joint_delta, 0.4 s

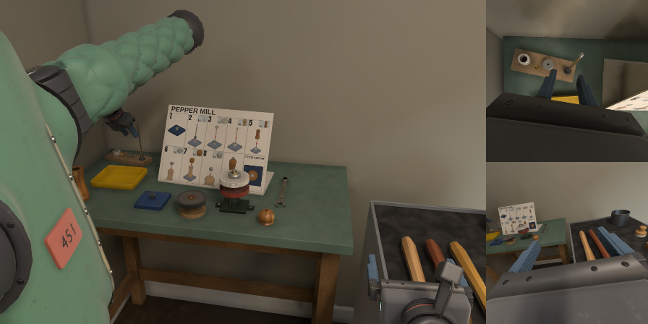R joints 10 14 -17 127 -113 55 -38, 649 16 290, 42 91 -7, 91 -41 8, 110. L joints 106 55 111 86 117 59 -104, 143 1132 147, 33 46 -83, 81 -59 0, 39. Torso joints 833. Base. Camera 273 -435 721, 19 89 -42, 98 -21 -1

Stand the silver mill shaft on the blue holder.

R500500500500499500500500 L498503509493503495499496 B500500500
